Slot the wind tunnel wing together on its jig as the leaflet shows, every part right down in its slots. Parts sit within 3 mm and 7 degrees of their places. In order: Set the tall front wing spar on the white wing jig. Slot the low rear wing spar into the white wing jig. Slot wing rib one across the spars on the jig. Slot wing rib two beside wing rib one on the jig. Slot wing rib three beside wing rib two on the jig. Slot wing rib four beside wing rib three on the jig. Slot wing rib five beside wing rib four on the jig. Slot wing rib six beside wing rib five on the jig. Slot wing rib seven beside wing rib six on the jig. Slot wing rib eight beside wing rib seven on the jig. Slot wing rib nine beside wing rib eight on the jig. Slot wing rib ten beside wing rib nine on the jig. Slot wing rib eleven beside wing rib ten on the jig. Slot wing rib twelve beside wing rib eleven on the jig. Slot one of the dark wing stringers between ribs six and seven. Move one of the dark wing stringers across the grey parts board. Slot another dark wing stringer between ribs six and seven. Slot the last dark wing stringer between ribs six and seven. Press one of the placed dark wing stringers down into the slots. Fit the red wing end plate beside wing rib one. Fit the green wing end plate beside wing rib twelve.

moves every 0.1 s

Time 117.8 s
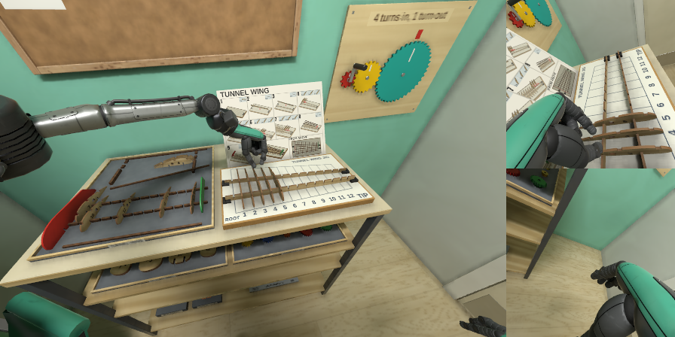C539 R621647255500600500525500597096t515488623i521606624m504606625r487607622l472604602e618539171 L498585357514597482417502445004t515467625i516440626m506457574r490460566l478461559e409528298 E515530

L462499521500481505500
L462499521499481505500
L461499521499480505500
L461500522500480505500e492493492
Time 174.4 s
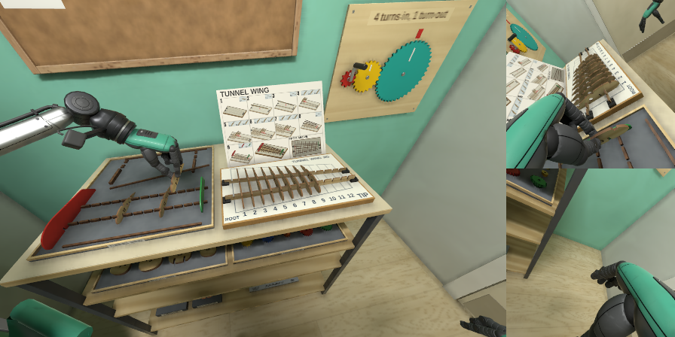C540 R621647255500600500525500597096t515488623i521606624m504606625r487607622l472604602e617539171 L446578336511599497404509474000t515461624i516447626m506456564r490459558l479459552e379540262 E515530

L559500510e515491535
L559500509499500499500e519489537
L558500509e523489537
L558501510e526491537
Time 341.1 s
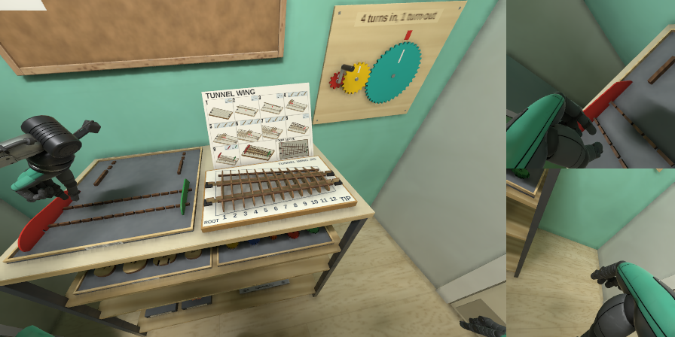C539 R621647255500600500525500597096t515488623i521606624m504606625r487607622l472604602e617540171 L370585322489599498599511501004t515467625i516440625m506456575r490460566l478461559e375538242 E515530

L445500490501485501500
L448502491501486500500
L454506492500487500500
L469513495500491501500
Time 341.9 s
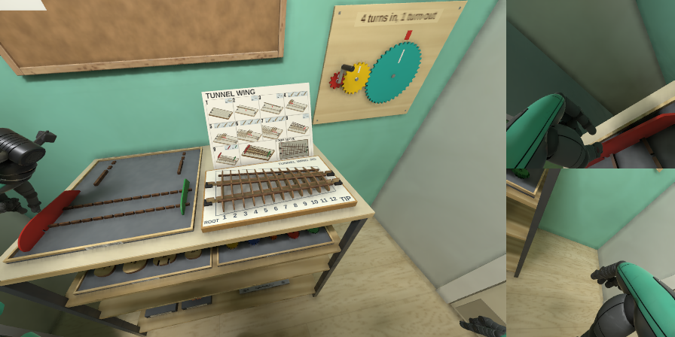C539 R621647255500600500525500597096t515488623i521606624m504606625r487607622l472604602e617540171 L344591317489599497596511524004t515467625i516440625m506456575r490460566l478461559e374537240 E515530

hold
L502505499500499499500e500503501
L503510499e500503500
L502513499e500502500
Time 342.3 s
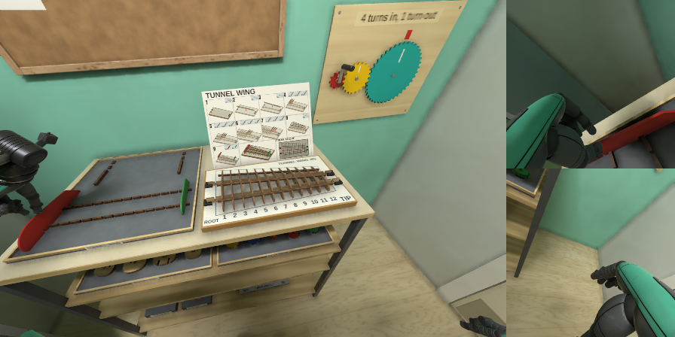C539 R621647255500600500525500597096t515488623i521606624m504606625r487607622l472604602e617540171 L345593317490599497596510525004t515467625i516440625m506456575r490460566l478461559e374538240 E515530

L501513500e500501501
L500511499e500500501
L500508500e500500501
Le500500501
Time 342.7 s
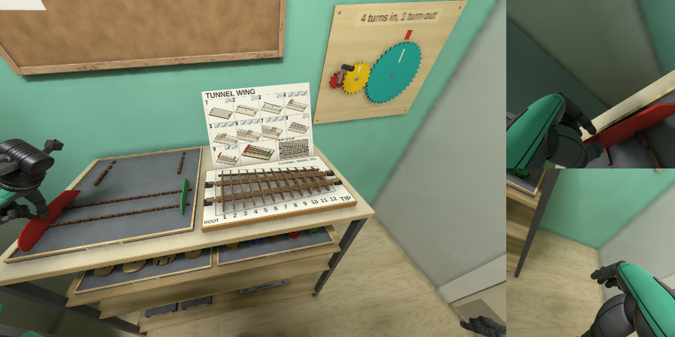C539 R621647255500600500525500597096t515488623i521606624m504606625r487607622l472604602e617540171 L345598317490599497596510525004t515467625i516440625m506456575r490460566l478461559e374538241 E515530

L500501500
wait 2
Lt500494500i500503501
hold
Lt500494500i501505500
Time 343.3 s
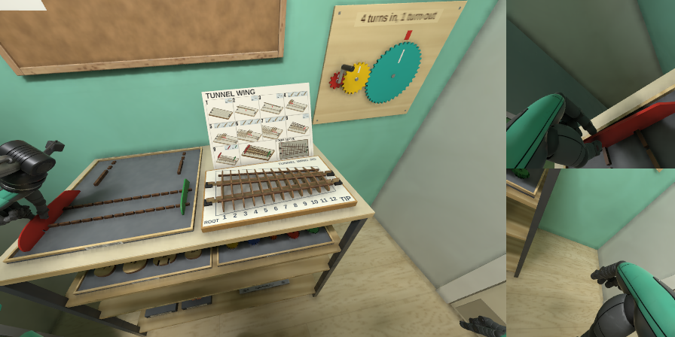C539 R621647255500600500525500597096t515488623i521606624m504606625r487607622l472604602e617540171 L345598317490599497596510525000t515463625i516441626m506456575r490460566l478461559e374538241 E515530

Lt500494500i501507500
Lt500497499
Lt500495498i500506498m500500498r500500499
Lt500493497i501508497m500500497r500500497l501499497
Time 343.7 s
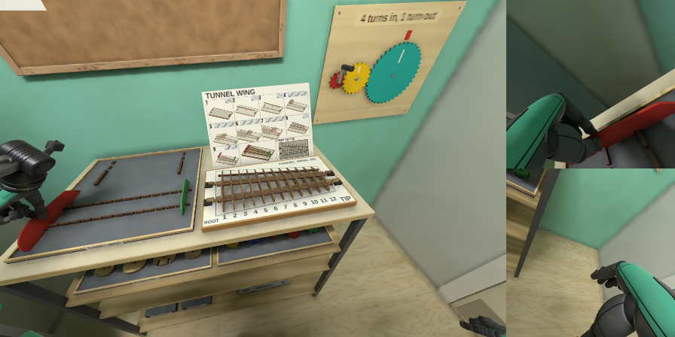C539 R621647255500600500525500597096t515488623i521606624m504606625r487607622l472604602e617540171 L345598317490599497596510525000t515461625i516445626m506456574r490460566l478461559e374538241 E515530

Lt501492497m500500497
Lt501490497i501508497m500500497r500500497
L500494500m500500497r500500497l500500498
L500483500t501491498m500500497l500500498
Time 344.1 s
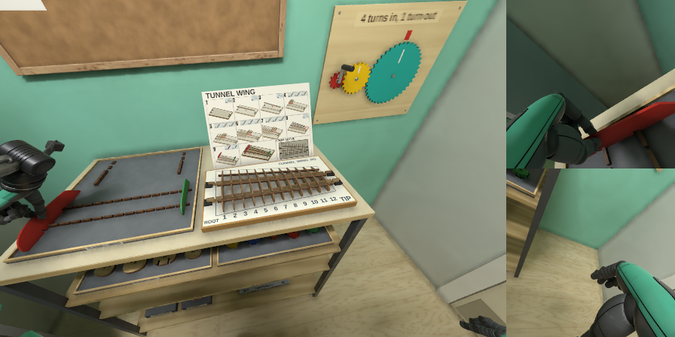C539 R621647255500600500525500597096t515488623i521606624m504606625r487607622l472604602e617540171 L345598317490599497596510525000t515460624i516446626m506456570r490460562l479460556e374538241 E515530

L500469500m500500497r500500497l500500498
L500456500501500500500m500500497l500499498
L504452504500500500500
L511454512499500500500i502509497m500500497r500499498l500499498
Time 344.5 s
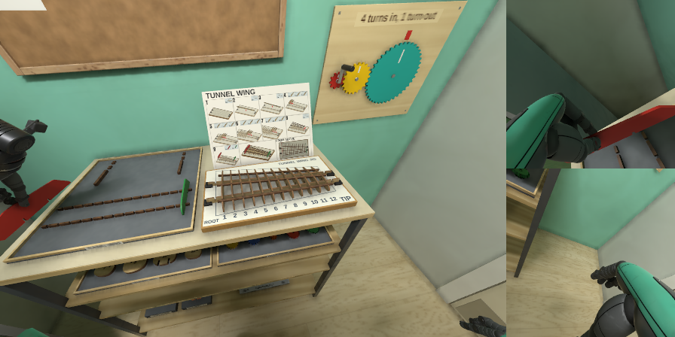C539 R621647255500600500525500597096t515488623i521606624m504606625r487607622l472604602e617540171 L346582318490599497596510525000t515460625i516445626m506456567r490460559l478460553e374537240 E515530

L519466524498500500500
L526483533497500500500
L526496532497500500500i501509497m500499499r500498499
L518500521
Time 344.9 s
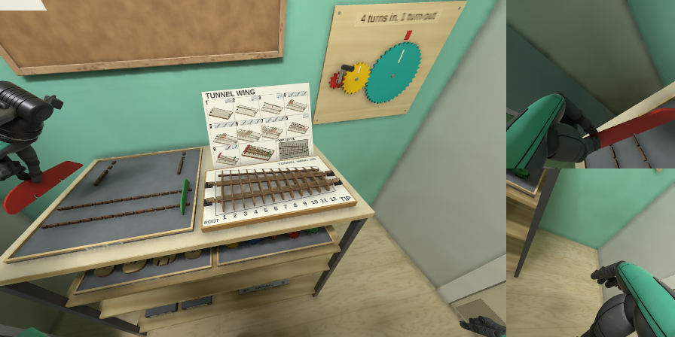C539 R621647255500600500525500597096t515488623i521606624m504606625r487607622l472604602e617540171 L355573329491599494596511524000t515460625i517445626m506456565r490459558l478459552e376538254 E515530

L510500512499500500500e504498514
L507501508e504498511
L505501506e503499507
L503502503e501502503
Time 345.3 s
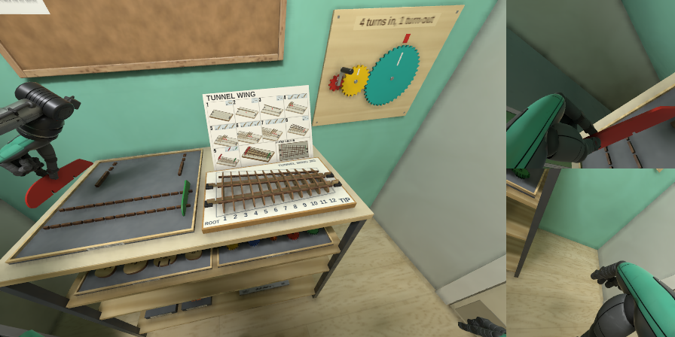C539 R621648255500600500525500597096t515488623i521606624m504606625r487607622l472604602e618541172 L358575334491599493596511524000t515460625i516445626m506455564r490457557l478459552e378539260 E515530

Le501501500
Le500500500
hold
hold
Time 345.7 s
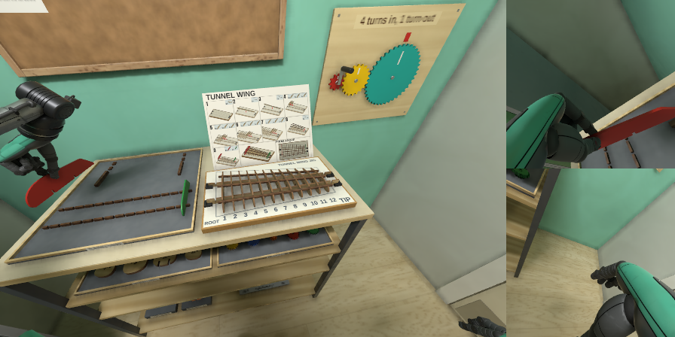C539 R621648255500600500525500597096t515488623i521606624m504606625r487607622l472604602e618540171 L358574334491599493596511524000t515460625i516445626m506455564r490457557l478459552e378539260 E515530

Le500500500
L500499499e500500500
Le500500500
Le500500500
Le501500501
Le501499501
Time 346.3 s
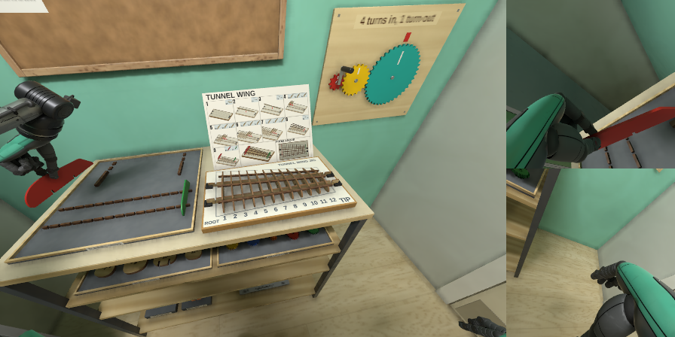C539 R621648255500600500525500597096t515488623i521606624m504606625r487607622l472604602e618540171 L358574333491599493596511524000t515460625i516445626m506455564r490457557l478459552e378539259 E515530

Le501497500
L500499500
B501499500
B503493500
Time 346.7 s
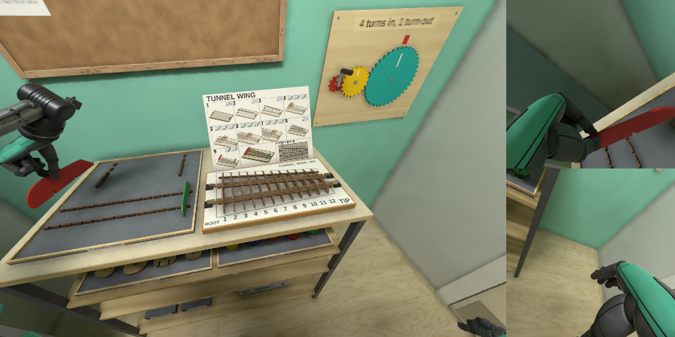C539 R621649256500600500525500597096t515488623i521606624m504606625r487607622l472604602e618541172 L358575334491599493596511524000t515460625i516445626m506455564r490457557l478459552e378539260 E515530

B508483500
B513471500
B518461499
B521452499
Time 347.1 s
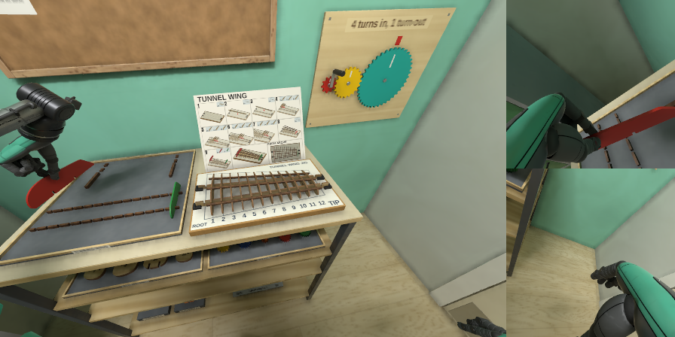C539 R621648256500600500525500597096t515488623i521606624m504606625r487607622l472604602e619541172 L359575334491599493596510524000t515460625i516445626m506455564r490457557l478459552e379539260 E515530

B524446499
B527441499
B528438499
B528437499
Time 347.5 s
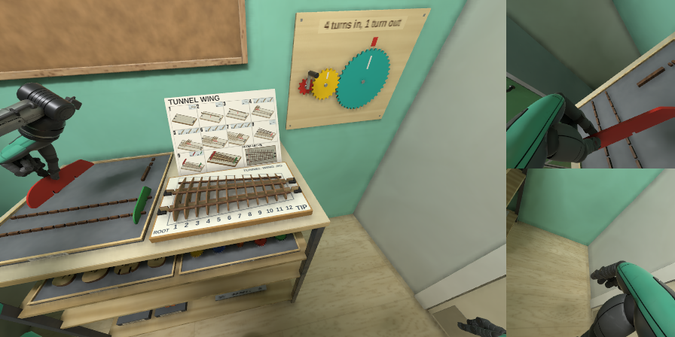C539 R621648256500600500525500597096t515488623i521606624m504606625r487607622l472604602e622541173 L358575334491599493596511524000t515460625i516445626m506455564r490457557l478459552e382539260 E515530

L501499500 B528439499
B526443499
B523450500
B519458500
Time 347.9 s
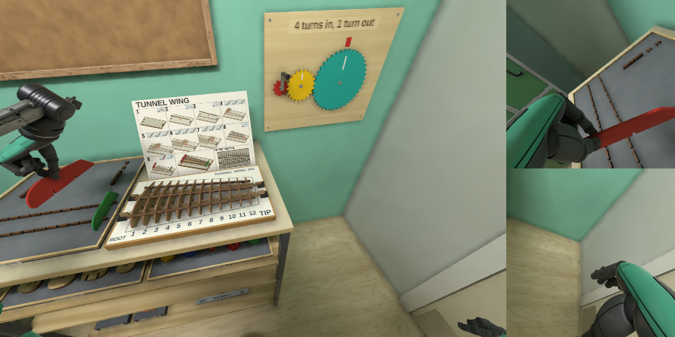C539 R621649256499600500525500597096t515488623i521606624m504606625r487607622l472604602e617541172 L358575334490599493596511524000t515460625i516445626m506455564r490457557l478459552e377539259 E515530

B515467500
B510477499
B505489499
L497501499500500499500
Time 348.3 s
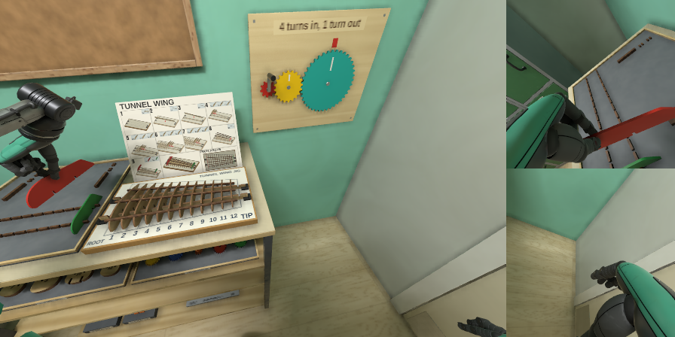C539 R620649256499600500525500597096t515488623i521606624m504606625r487607622l472604602e617541172 L358574334490599493596511524000t515460625i516445626m506455564r490457557l478459552e377539259 E515530

hold
hold
hold
hold
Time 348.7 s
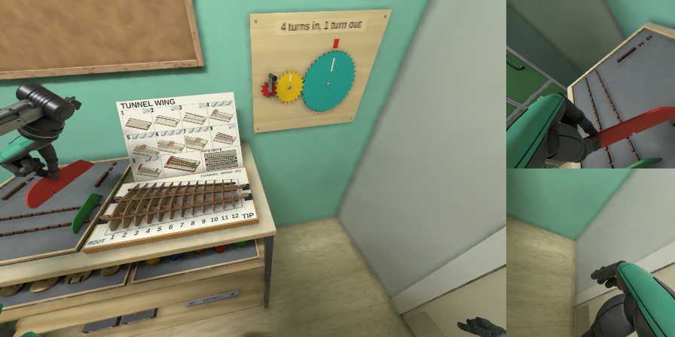C539 R621649256500600500525500597096t515488623i521606624m504606625r487607622l472604602e618541172 L358575334491599493596510524000t515460625i516445626m506455564r490457557l478459552e378539259 E515530

hold
L499500500
hold
hold
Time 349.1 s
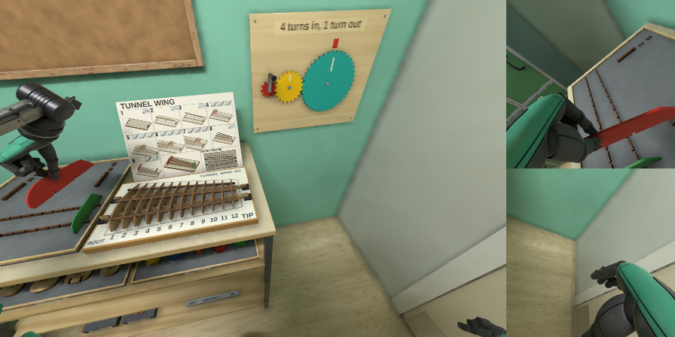C539 R621649256500600500525500597096t515488623i521606624m504606625r487607622l472604602e618541172 L358575334491599493596510524000t515460625i516445626m506455564r490457557l478459552e378539260 E515530

hold
hold
hold
Lt502492497
hold
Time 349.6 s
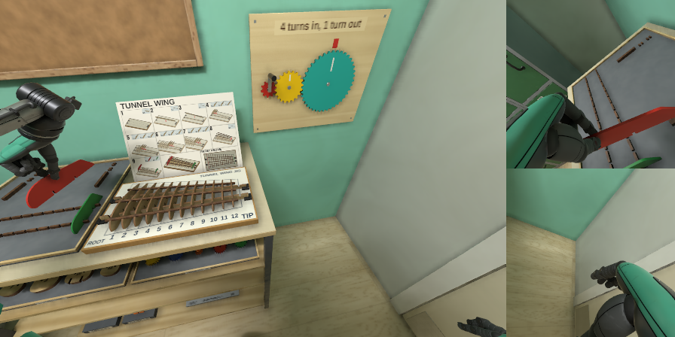C539 R621649256500600500525500597096t515488623i521606624m504606625r487607622l472604602e618541172 L358575334491599493596510524000t515460625i516445626m506455564r490457557l478459552e378539260 E515530

L500500500
hold
L500500499e500498500
Le500497500
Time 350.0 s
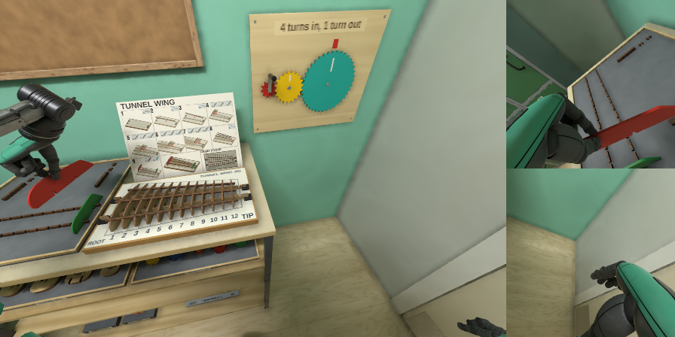C539 R621649256500600500525500597096t515488623i521606624m504606625r487607622l472604602e618542172 L358575334491599493596510524000t515460624i516446626m506455564r490457557l478459552e378540260 E515530

hold
hold
L500500500e501501501
Le501500500
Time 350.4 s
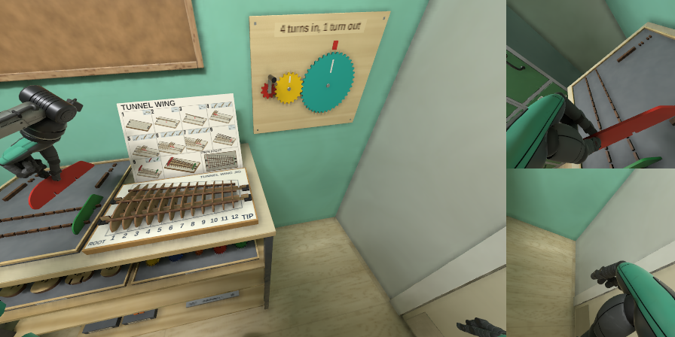C539 R621649256500600500525500597096t515488623i521606624m504606625r487607622l472604602e618542172 L358576334491599493596510524000t515460624i516446626m506455564r490457557l478459552e378539260 E515530

Le500500500
Le500499500
Le501500501
L500500500e501500500
Le501500500
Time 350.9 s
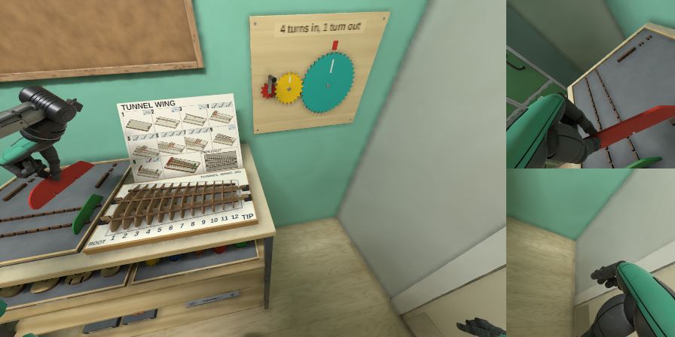C539 R621649256500600500525500597096t515488623i521606624m504606625r487607622l472604602e618542172 L358576334491599493596510524000t515460624i516446626m506455564r490457557l478459552e378539260 E515530

Le500500500
Le500500500
L500500499e500500500
Le500500500
Le501500500
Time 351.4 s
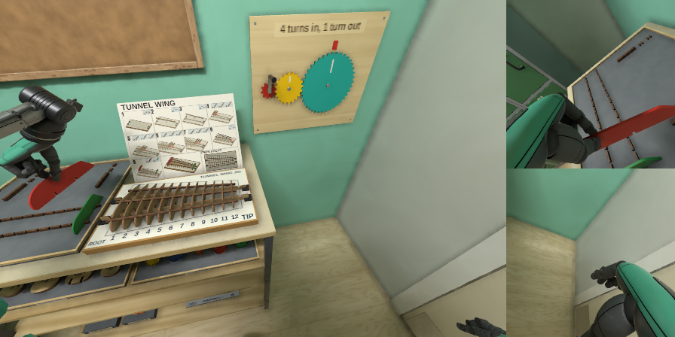C539 R621649256500600500525500597096t515488623i521606624m504606625r487607622l472604602e618542172 L358576334491599493596510524000t515460624i516446626m506455564r490457557l478459552e378539259 E515530

Re501500500 Le501483499
hold
L500499500500500500500e501481498
L502498502e502483502
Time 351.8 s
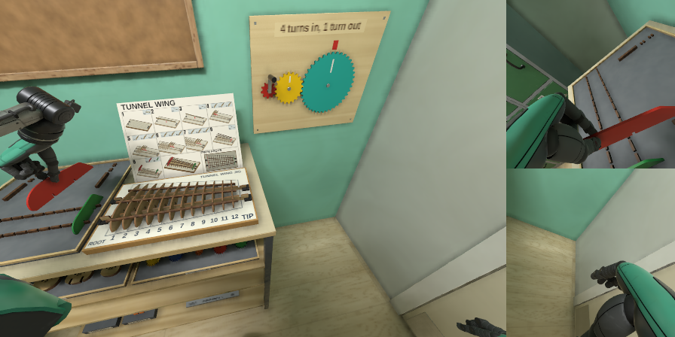C539 R621649256500600500525500597096t515488623i521606624m504606625r487607622l472604602e618542172 L358576333491599493596510525000t515460624i516446626m506455564r490457557l478459552e378536259 E515530

Le502485501
hold
L500499500e501492501
Le501491500
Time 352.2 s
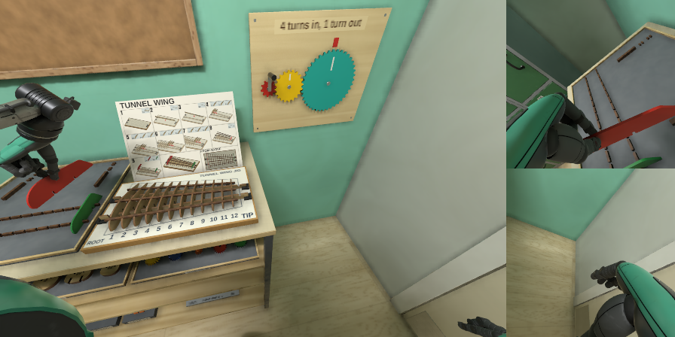C539 R621648256500600500525500597096t515488623i521606624m504606625r487607622l472604602e618541171 L358575334491599493596511524000t515460624i516446626m506455564r490457557l478459552e378531258 E515530

Le501491499
Le502490501
Le502489500
Le502489500
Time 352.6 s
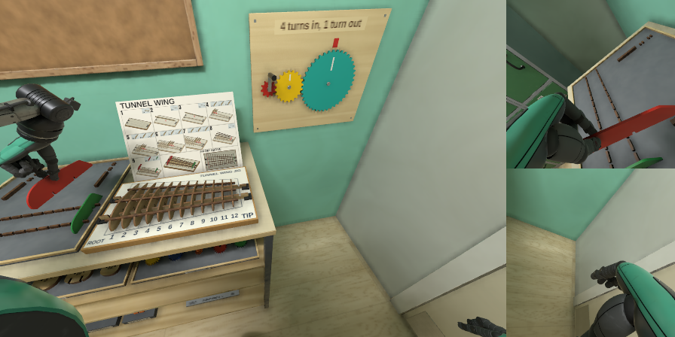C539 R621648256500600500525500597096t515488623i521606624m504606625r487607622l472604602e618541172 L358575334491599493596511524000t515460624i516446626m506455564r490457557l478459552e379527258 E515530

L499499499e502489499
Le503487500
Le504486501
Le504486501
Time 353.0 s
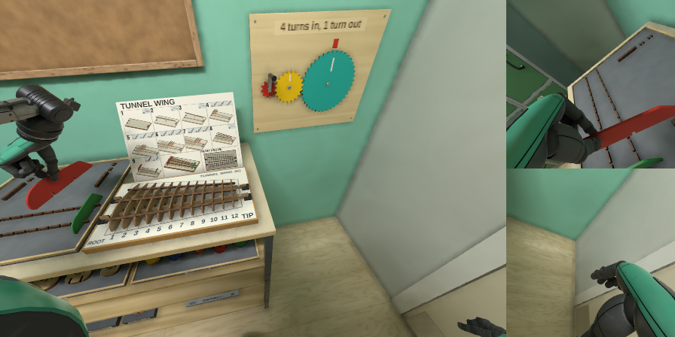C539 R621649256500600500525500597096t515488623i521606624m504606625r487607622l472604602e618541172 L358575334491599493596511524000t515460624i516446626m506455564r490457557l478459552e380522258 E515530

L508499499e505486502
L519498497499500499500e506484502
L533499493e510477504
L544498492498500500500e515469506
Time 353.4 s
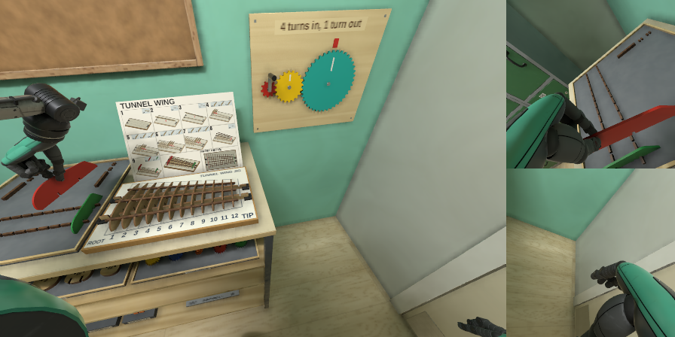C539 R621648256500600500525500597096t515488623i521606624m504606625r487607622l472604602e618541172 L366575333491599492597510524000t515460624i516446626m506455564r490457557l478459552e383515259 E515530

L552499490e521464510
L556499490498500500500e523468512
L548510491498500499500e521477515
L534526494e514493518
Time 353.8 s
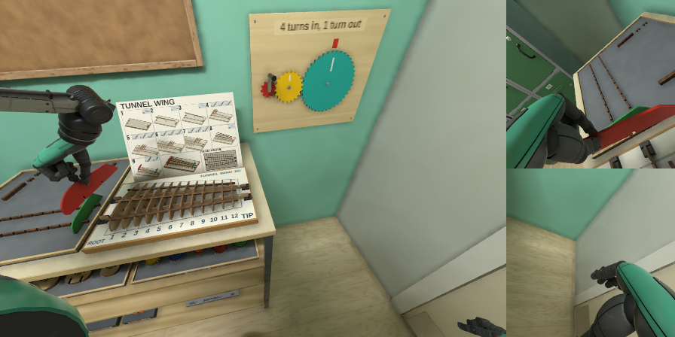C539 R621649256500600500525500597096t515488623i521606624m504606625r487607622l472604602e617541172 L386576329490599489596512523000t515460625i516446626m506455564r490457557l478459552e391502264 E515530

L518532497499499499500
L506529498
L500517500
L500506500
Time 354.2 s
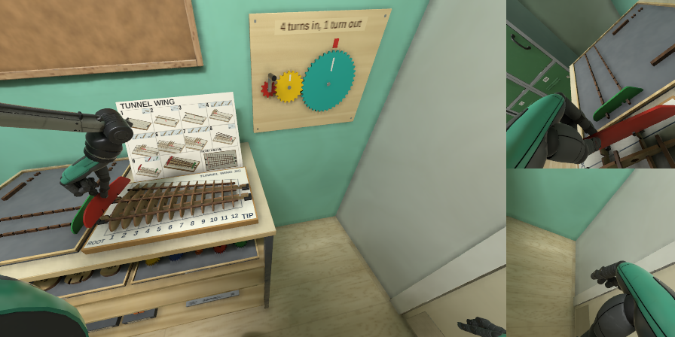C539 R621649256500600500525500597096t515488623i521606624m504606625r487607622l472604602e618541172 L391588328491599488596512524000t515460625i516446626m506455564r490457557l478459552e393504269 E515530

hold
hold
L500500500
hold
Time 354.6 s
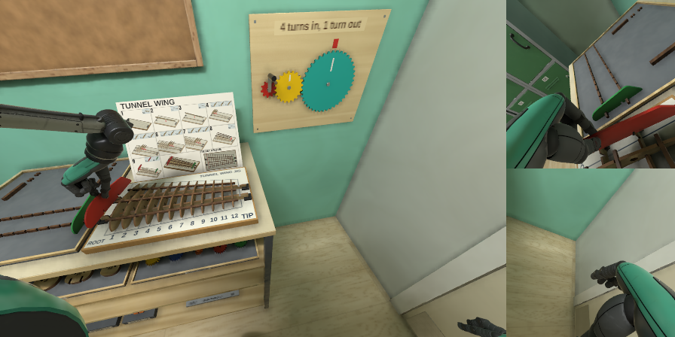C539 R621649256500600500525500597096t515488623i521606624m504606625r487607622l472604602e618541172 L391588328491599488596512524000t515460625i516446626m506455564r490457557l478459552e392505269 E515530

hold
L500501500
hold
hold
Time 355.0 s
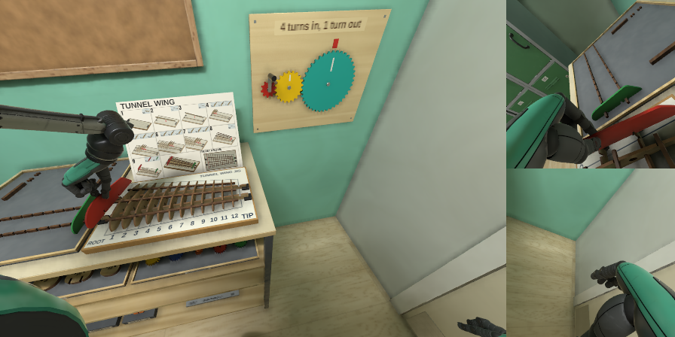C539 R621649256500600500525500597096t515488623i521606624m504606625r487607622l472604602e618541172 L391588328491599488596512524000t515460625i516446626m506455564r490457557l478459552e392505269 E515530

hold
L501501500501500500500
L502502499503500500500
L503503498505500500500
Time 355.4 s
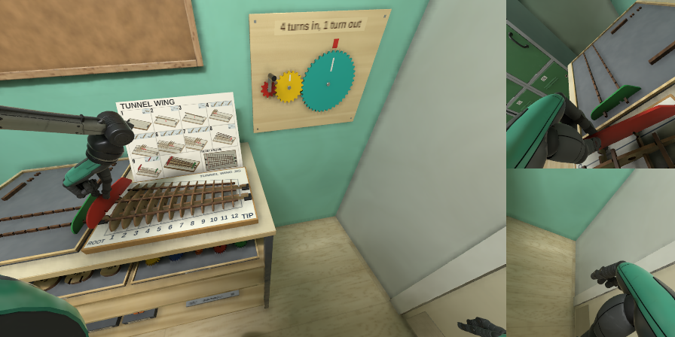C539 R621649256500600500525500597096t515488623i521606624m504606625r487607622l472604602e618541172 L392589328491599489596511524000t515460625i516446626m506455564r490457557l478459552e392505269 E515530

L503502497505500500500
L503503497503500500500
L501504499
L500506499501500500500
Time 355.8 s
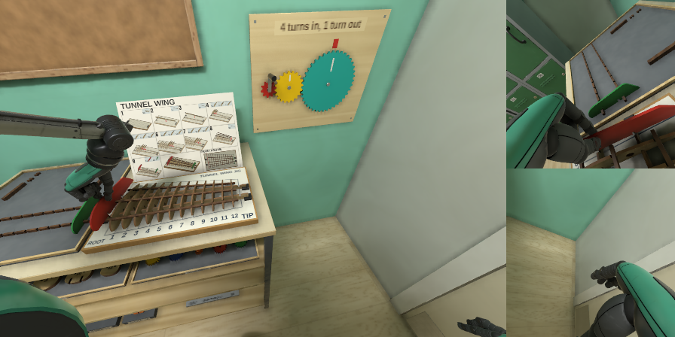C539 R621649256500600500525500597096t515488623i521606624m504606625r487607622l472604602e618541172 L393590328491599495596510525000t515460625i516446626m506455564r490457557l478459552e391505268 E515530

L500505499503500500500
L501504498504500501500
L501504497505500501500
L501504497504500501500
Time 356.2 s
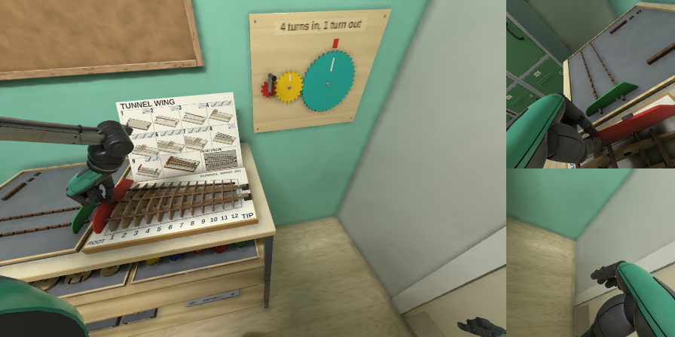C539 R621649256500600500525500597096t515488623i521606624m504606625r487607622l472604602e618541172 L393592327490599500596510525000t515460624i516446626m506455564r490457557l478459552e390506267 E515530

L500504498504500500500
L500504499503500500500
L500505499
L500505499
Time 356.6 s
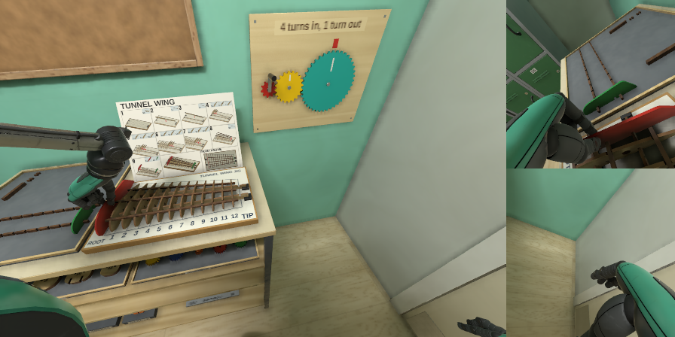C539 R621649256500600500525500597096t515488623i521606624m504606625r487607622l472604602e618541172 L393594327490599504596509525000t515460624i516446626m506455564r490457557l478459552e390506266 E515530

L500505499
L500503500
hold
L500500500
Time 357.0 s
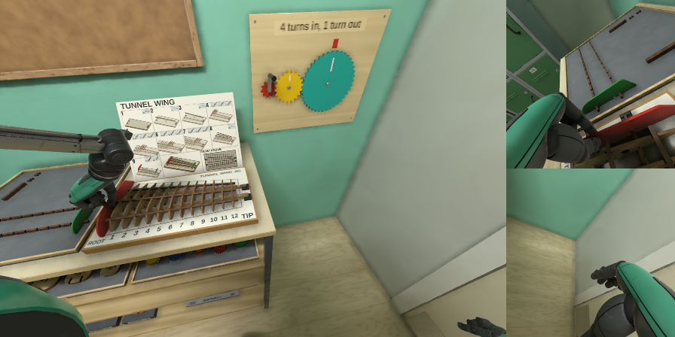C539 R621649256500600500525500597096t515488623i521606624m504606625r487607622l472604602e618541172 L393595327490599504596509525000t515460624i516446626m506455564r490457557l478459552e389507266 E515530

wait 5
Lt501496499i501505499
Lt500499500i500501500
Lt500501500i500499500
Lt500502500i500498500
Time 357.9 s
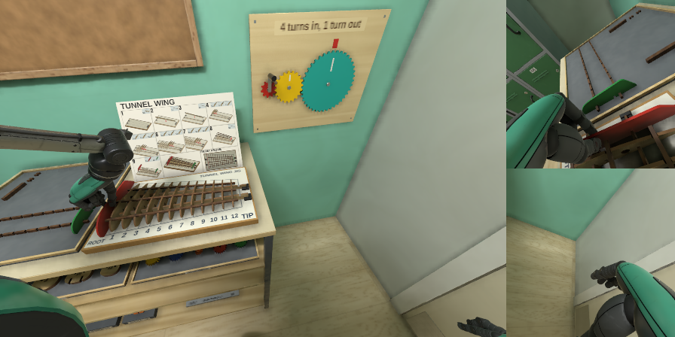C539 R621649256500600500525500597096t515488623i521606624m504606625r487607622l472604602e618541172 L393595326490599504596509525000t515461625i516444626m506455564r490457557l478459552e390507266 E515530

Lt500502500
Lt500503500i499497500
Lt500505500i499495500m500501503r500501502l500500502
Li499496499m500501505r500503504
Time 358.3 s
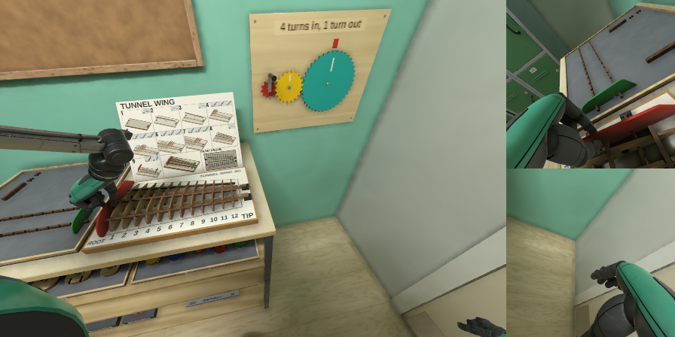C539 R621649256500600500525500597096t515488623i521606624m504606625r487607622l472604602e618541172 L393595326490599504596509525002t515465625i516441626m506456566r490458558l478459553e390507266 E515530

Lm500499504r500502507l501502505
Lm500499504l500501503
Lm500500502l500500503
Lm500500502r500500502l500500502
Lm500500502r500500502
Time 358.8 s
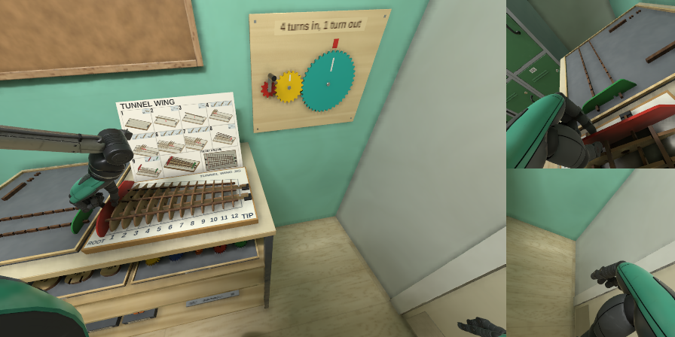C539 R621649256500600500525500597096t515488623i521606624m504606625r487607622l472604602e618541172 L393595326490599504596509525004t515467625i515439625m507455571r490460564l478460557e390507266 E515530

L499499500
Lm500500502l500500501
L499500499
L499495499m500501501l500500501
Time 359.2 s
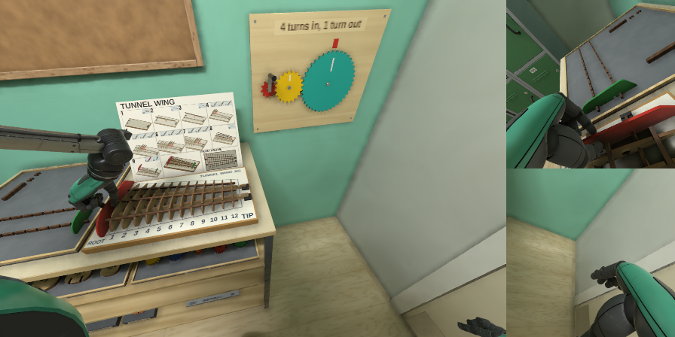C539 R621649256500600500525500597096t515488623i521606624m504606625r487607622l472604602e618541172 L393595326490599504596509525005t515467625i515439625m507455573r490460566l478461559e389507266 E515530

L499484500500501500500
L498477500500505501500m500501501
L497479500500511501500
L496485500500517500500
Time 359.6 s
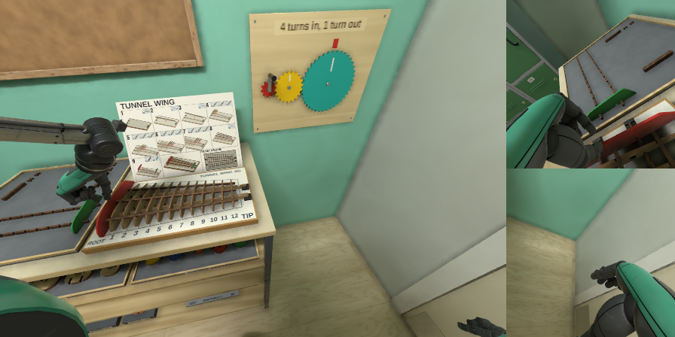C539 R621649256500600500525500597096t515488623i521606624m504606625r487607622l472604602e618541172 L392588326489599505598510518004t515467625i515439625m507456574r490460566l478461559e390503261 E515530

L494490501500519500500
L494494501500520500500
L494496501500520501500
L494497500500520501500
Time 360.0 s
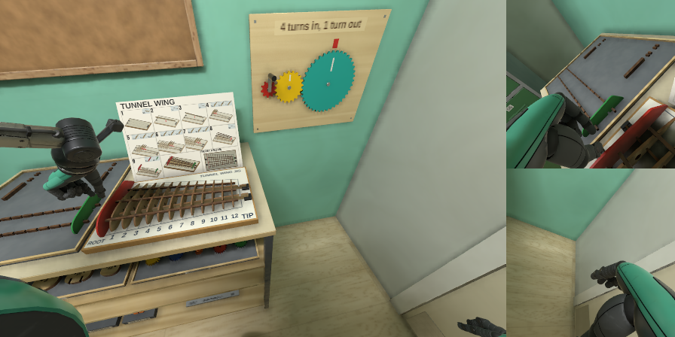C539 R621649256500600500525500597096t515488623i521606624m504606625r487607622l472604602e618541172 L389585327491599507599510487004t515467625i515439625m507456574r490460566l478461559e390498252 E515530

L494497500500520501500
L494497500500520500500
L494498501500519500500e504491480
L494499500500519500500e501496479
